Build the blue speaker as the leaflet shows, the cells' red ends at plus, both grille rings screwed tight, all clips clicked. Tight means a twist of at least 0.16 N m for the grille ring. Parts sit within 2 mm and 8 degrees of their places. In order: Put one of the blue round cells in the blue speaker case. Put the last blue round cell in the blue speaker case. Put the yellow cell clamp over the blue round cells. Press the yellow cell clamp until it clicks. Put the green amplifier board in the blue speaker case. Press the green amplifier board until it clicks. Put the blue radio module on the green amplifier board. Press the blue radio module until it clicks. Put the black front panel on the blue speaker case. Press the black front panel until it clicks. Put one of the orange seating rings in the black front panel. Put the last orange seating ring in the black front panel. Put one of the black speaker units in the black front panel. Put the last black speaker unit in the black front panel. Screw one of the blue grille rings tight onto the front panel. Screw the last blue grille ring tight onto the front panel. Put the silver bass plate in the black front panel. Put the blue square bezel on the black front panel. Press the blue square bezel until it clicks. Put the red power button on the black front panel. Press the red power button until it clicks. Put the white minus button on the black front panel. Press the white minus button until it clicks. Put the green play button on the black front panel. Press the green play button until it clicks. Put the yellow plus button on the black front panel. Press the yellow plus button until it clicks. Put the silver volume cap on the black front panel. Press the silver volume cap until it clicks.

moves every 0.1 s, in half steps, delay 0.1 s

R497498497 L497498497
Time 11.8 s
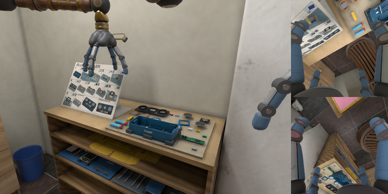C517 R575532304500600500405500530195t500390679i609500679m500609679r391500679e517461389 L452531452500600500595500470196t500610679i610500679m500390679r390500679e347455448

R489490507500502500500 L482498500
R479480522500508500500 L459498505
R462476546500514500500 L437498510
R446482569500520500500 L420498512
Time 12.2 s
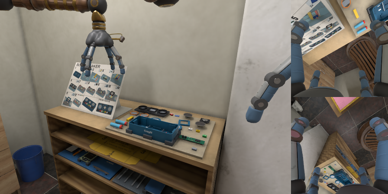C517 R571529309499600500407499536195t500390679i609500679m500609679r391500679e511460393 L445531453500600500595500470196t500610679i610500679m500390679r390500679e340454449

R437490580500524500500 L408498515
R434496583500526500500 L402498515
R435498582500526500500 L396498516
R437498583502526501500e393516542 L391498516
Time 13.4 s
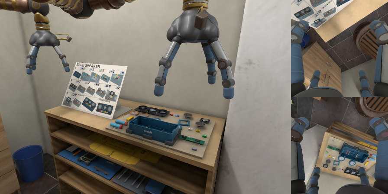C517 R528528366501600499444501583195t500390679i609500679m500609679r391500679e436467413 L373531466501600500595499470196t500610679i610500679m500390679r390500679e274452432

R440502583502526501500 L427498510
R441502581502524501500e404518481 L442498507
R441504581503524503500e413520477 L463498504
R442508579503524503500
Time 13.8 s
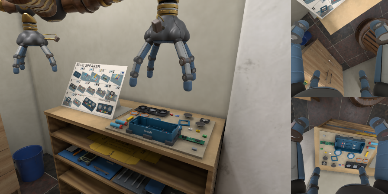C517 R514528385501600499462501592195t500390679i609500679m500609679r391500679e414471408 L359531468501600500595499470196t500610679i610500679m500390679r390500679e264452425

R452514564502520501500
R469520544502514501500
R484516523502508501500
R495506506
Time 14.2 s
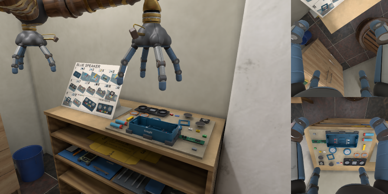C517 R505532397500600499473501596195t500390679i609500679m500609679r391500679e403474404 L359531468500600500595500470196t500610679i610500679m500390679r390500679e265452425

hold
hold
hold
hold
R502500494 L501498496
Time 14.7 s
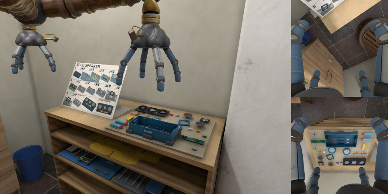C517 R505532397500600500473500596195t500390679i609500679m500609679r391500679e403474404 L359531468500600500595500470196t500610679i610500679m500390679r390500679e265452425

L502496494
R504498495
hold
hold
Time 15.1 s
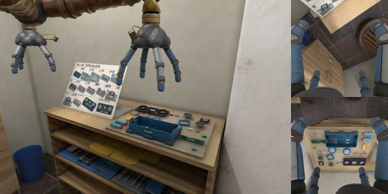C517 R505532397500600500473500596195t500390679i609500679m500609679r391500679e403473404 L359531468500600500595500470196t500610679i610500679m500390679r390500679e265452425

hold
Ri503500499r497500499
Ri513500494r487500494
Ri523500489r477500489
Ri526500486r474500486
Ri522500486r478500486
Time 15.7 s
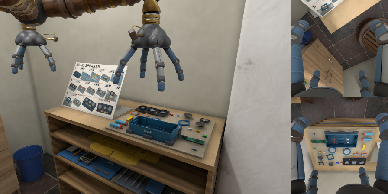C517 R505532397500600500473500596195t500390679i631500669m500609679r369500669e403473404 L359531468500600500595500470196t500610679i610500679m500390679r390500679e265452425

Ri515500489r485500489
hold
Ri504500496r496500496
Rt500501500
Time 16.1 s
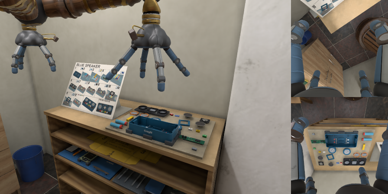C517 R505532397500600500473500596195t500390679i644500659m500609679r356500659e403473404 L359531468500600500595500470196t500610679i610500679m500390679r390500679e265452425

R501502498500498500500t500506500m500494500
R501504498500494500500t500511500m500489500
R502508501502490501500t500511500m500489500
R501514506503486500500t500509500m500489500
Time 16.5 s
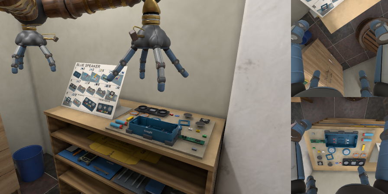C517 R505533397500600500469500595179t500401679i641500662m500599679r359500662e403474404 L359531468500600500595500470196t500610679i610500679m500390679r390500679e265452425

R501522506501480498500t500506500m500489500
R499528507500476500500t500505500m500489500
R500534510500474500500t500505500m500489500
R500536510500470500500t500507500m500496500
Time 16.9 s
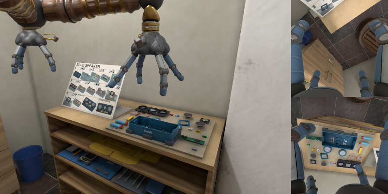C517 R505539400500600500452500588158t500409679i641500662m500586679r359500662e402477404 L359531468500600500595500470196t500610679i610500679m500390679r390500679e265452425

R500536510500470500500t500508500m500496500
R501538511500470500500t500501500m500499500
R501538511501468498500t500504501i503500497m500485500r497500497
R500538510501470498500t500499500i505500496m500499500r495500496e495534493
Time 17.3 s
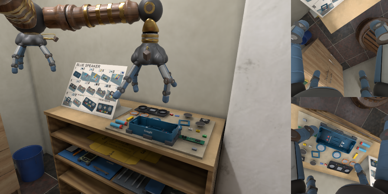C517 R505548403500600500432500573147t500414680i641500662m500581679r359500662e401482403 L359531468500600500595500470196t500610679i610500679m500390679r390500679e265452425

R498536512500472500500t500504499e499532494
R500534510500472500500e497528495
R501530508503474500500i504500496r496500496
R501528506502478501500
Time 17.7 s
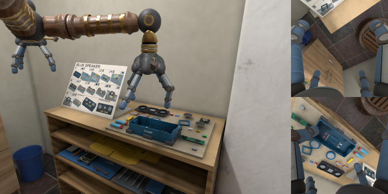C517 R504556406500600500418500557144t500418679i644500659m500582679r356500659e401488402 L359531468500600500595500470196t500610679i610500679m500390679r390500679e265452425

R499522504500484500500
R500516503501490498500i504500496r496500496
R502510501r497500497
hold
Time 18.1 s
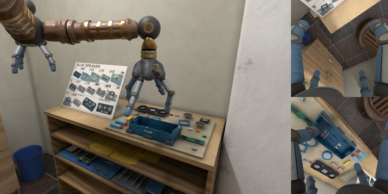C517 R504560407500600500413500549144t500418679i643500660m500582679r357500661e401491401 L359531468500600500595500470196t500610679i610500679m500390679r390500679e265452425

hold
R501498496i503500497
R501494496t500506500m500495499
R500490497t500512500m500489499
R497496500m500488500
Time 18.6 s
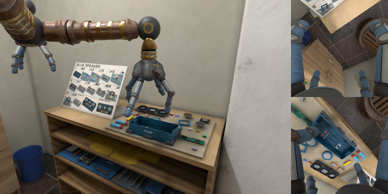C517 R504559407500600500413500549139t500421679i642500661m500580679r358500661e400490401 L359531468500600500595500470196t500610679i610500679m500390679r390500679e265452425

R493502505t500507500m500487500
R487508510t500506500m500488500
R483510512t500510500m500488500
R477514515503500500500t500511500m500488500
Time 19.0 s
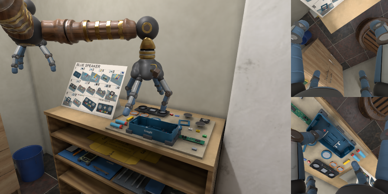C517 R502560409500600500413500549112t500432679i642500661m500564679r358500661e398491400 L359531468500600500595500470196t500610679i610500679m500390679r390500679e265452425

R473516520t500512500m500488500
R469516521t500512500m500488500
R468516523501500498500t500512500m500488497
R467516525t500511497m500495500e472514480
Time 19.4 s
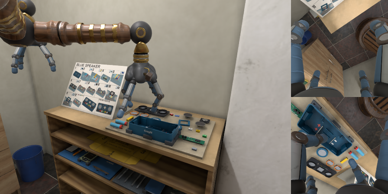C517 R495564414501600501413500549083t500448679i642500661m500550679r358500661e391492396 L359531468500600500595500470196t500610679i610500679m500390679r390500679e265452425

R467516525503500500500t500505500m500497499
R467514525t500501501m500497499
R467512525504500498500t500501499i505500496m500498498r495500496
R467512525
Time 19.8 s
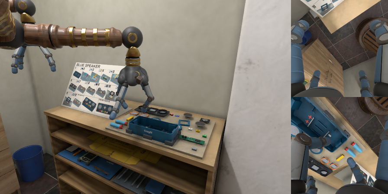C517 R488567420502600503413500549070t500454679i642500661m500545677r358500661e385493392 L359531468500600500595500470196t500610679i610500679m500390679r390500679e265452425

R465514523503500500500
R467514525503500500500i501500499r499500499
R466514526503500500500
R468518523503500500500
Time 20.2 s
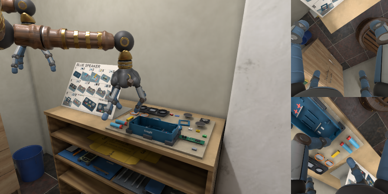C517 R481570426503600504413500550068t500456676i646500657m500544676r354500657e381493388 L359531468500600500595500470196t500610679i610500679m500390679r390500679e265452425

R473520520
R480524515e492518488
R484526510503500500500
R491526505
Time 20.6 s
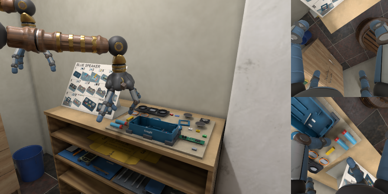C517 R474576431503600505413500550068t500456676i646500657m500544676r354500658e377496384 L359531468500600500595500470196t500610679i610500679m500390679r390500679e265452425

R496524502
R498520499
R501514498
R501506498
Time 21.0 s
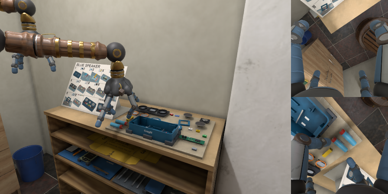C517 R473581432503600506413500550068t500456676i646500657m500544676r354500658e377498384 L359531468500600500595500470196t500610679i610500679m500390679r390500679e265452425

hold
hold
hold
R503512497
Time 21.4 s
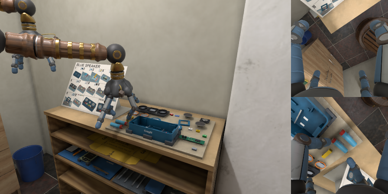C517 R473582432503600506413500550068t500456676i646500657m500544676r354500658e377498384 L359531468500600500595500470196t500610679i610500679m500390679r390500679e265452425

R503526497
R498526499
R494518501500498500500
R493514499
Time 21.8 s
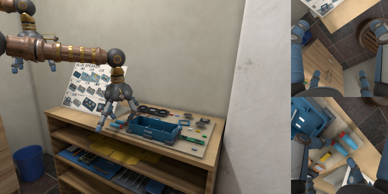C517 R472587432503600506413500549068t500456676i646500657m500544676r354500658e377501383 L359531468500600500595500470196t500610679i610500679m500390679r390500679e265452425

R494512501
R497506500
R498502499
hold
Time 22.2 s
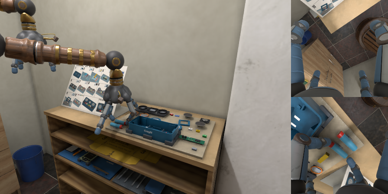C517 R471589433504600506413500549069t500456676i646500657m500544676r354500658e377502382 L359531468500600500595500470196t500610679i610500679m500390679r390500679e265452425

hold
Rm500497496
Rm500494493
Rm500495493
Rm500495493
Rm500495493
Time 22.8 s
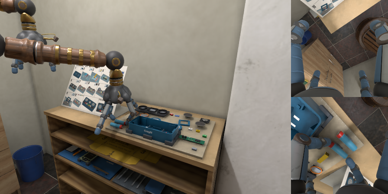C517 R471589433503600506413500549063t500456676i646500657m500538669r354500658e377502382 L359531468500600500595500470196t500610679i610500679m500390679r390500679e265452425

Rm500495495
Rm500495498
Rm500495499
Rm500495500
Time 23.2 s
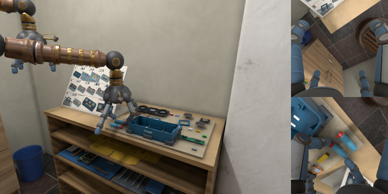C517 R471589433503600506413500549056t500456676i646500657m500532663r354500658e377502382 L359531468500600500595500470196t500610679i610500679m500390679r390500679e265452425

Rm500495500
Rm500495500
Rt500500501m500495500
Rm500495500
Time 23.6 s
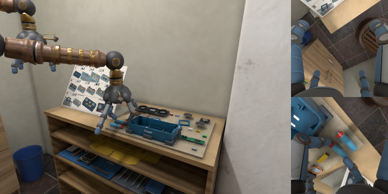C517 R471589433503600506413500549050t500456676i646500657m500526663r354500658e377502382 L359531468500600500595500470196t500610679i610500679m500390679r390500679e265452425

Rm500495500
Rm500495500
Rm500494500
Rm500494500
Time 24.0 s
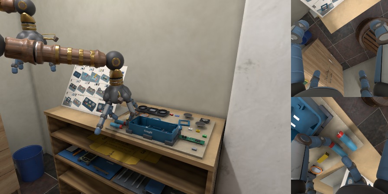C517 R471589433503600506413500549045t500456677i646500657m500520663r354500658e377502382 L359531468500600500595500470196t500610679i610500679m500390679r390500679e265452425

Rm500494500
Rm500494499
Rm500494499
Rm500494500
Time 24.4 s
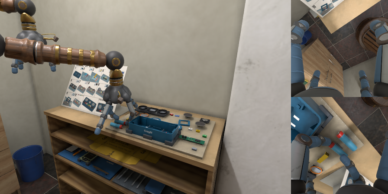C517 R471589433503600506413500549038t500456677i646500657m500513663r354500658e377502382 L359531468500600500595500470196t500610679i610500679m500390679r390500679e265452425

Rm500495500
Rm500495500
Rt500510491i498500501m500497498r501500501
Rt500523482i495500504m500492495r505500504
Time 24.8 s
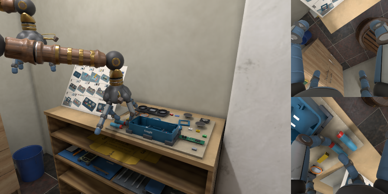C517 R471589433503600506413500549031t500456677i646500658m500507663r354500658e377502382 L359531468500600500595500470196t500610679i610500679m500390679r390500679e265452425

Rt500523483i492500506m500491494r507500506
Rt500514490i492500506r508500506
Rt500504498i492500506r508500506
Rt500498504i507500494m500506505r494500494
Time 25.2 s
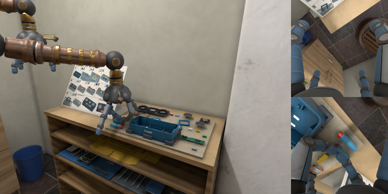C517 R471589433503600506413500549000t500480659i637500664m500499658r362500664e377502382 L359531468500600500595500470196t500610679i610500679m500390679r390500679e265452425

Rt500501504
Ri509500493r491500493
Rt500504501
Rt500505500
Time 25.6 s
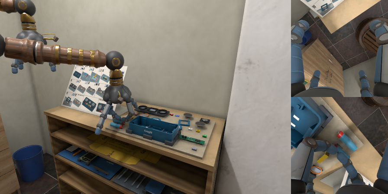C517 R471589433503600506413500549004t500481663i645500658m500505662r354500657e377502382 L359531468500600500595500470196t500610679i610500679m500390679r390500679e265452425

Rt500505500
R501496498t500506499
R501484498t500505500
R505468497t500505500
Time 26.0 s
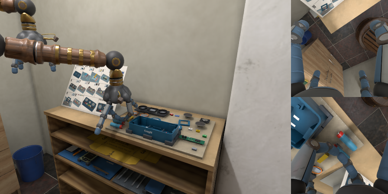C517 R471588433503600506413500549000t500487663i646500657m500505663r354500658e377501383 L359531468500600500595500470196t500610679i610500679m500390679r390500679e265452425

R519446490t500505500e505482512
R538432482501500498500t500501499m500499499e515480520
R567444472504500498500t500502498i496500503m500496497r502500502e533484532
R593464463504500498500i493500506r505500504e555498543
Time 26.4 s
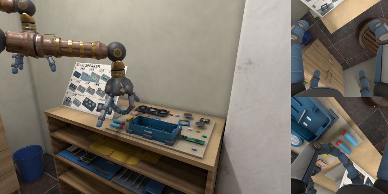C517 R475578431504600507413500549000t500490664i646500657m500507664r354500658e377497385 L359531468500600500595500470196t500610679i610500679m500390679r390500679e265452425

R608488457505502497500i493500506r506500505e570514544
R608506454505502497500i494500505r505500504e575524541
R603518453504500498500i493500505r506500505e579526539
R597526455504500498500i494500504r506500504e579528534 L500498497
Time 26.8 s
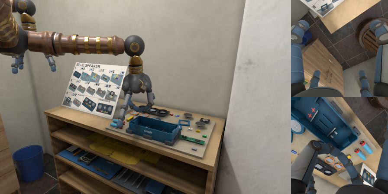C517 R497574423506599511413500549000t500490663i639500664m500506663r360500662e392499394 L359531468500600500595500470196t500610679i610500679m500390679r390500679e265452425

R569532466i495500503e560532518
R539534481i497500502
R516522490t500502498r503500502
hold
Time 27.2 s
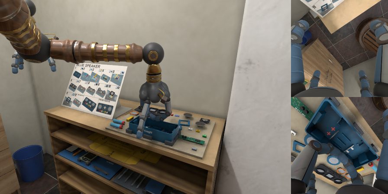C517 R513582416506599512413499549000t500490663i632500668m500506663r366500667e406506399 L359531468500600500595500470196t500610679i610500679m500390679r390500679e264452425

Rm500497497
hold
Rt500501499m500498498
R501492498t500494503i504500498m500507503r496500498
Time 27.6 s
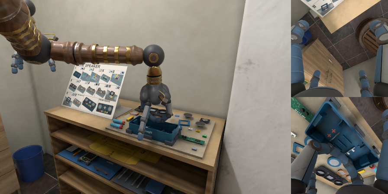C517 R513582416507599512413500549000t500490663i632500668m500506663r368500668e405506399 L359531468500600500595500470196t500610679i610500679m500390679r390500679e265452425

R501482498t500481509i510500493m500525510r490500493
R496476499t500470514i513500490m500536513r487500490
R487474503t500473509m500531510r493500494
R478478508t500483505i506500495r495500496
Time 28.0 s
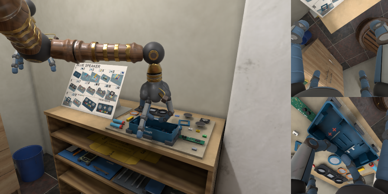C517 R512578416507599512413500549046t500467674i642500661m500532673r358500662e404503399 L359531468500600500595500470196t500610679i610500679m500390679r390500679e265452425

R471484510497500500500t500494501m500507502r497500497
R461490512t500499500
R452496517499500502500t500500499r498500498
R449498518497500503500r496500496
